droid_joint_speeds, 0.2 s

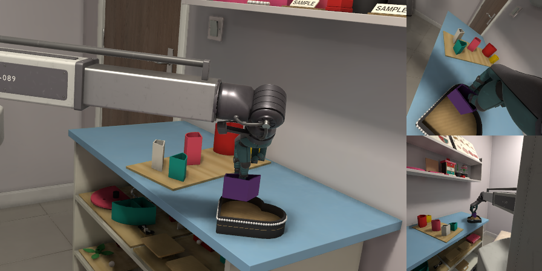R joints 3 89 241 40 -96 -100, 738 82 107, 0 7 -100, -16 99 7, 0, tips 15 42 121, 24 55 121, 6 55 122, -8 29 64, -17 31 56. Torso joints 615. Base. Camera 691 -989 490, -4 96 -27, 99 7 8

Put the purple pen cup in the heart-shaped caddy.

[0.15, -0.04, 0.059, -0.09, -0.34, -0.55, 1.00, 0.000, 0.000, 0.000, 0.000, 0.000, 0.000, 0.000, 0.000, 0.000, 0.000, 0.000, 0.000, 0.000, 0.000, 0.000, 0.000, 0.000, 0.000, 0.00]
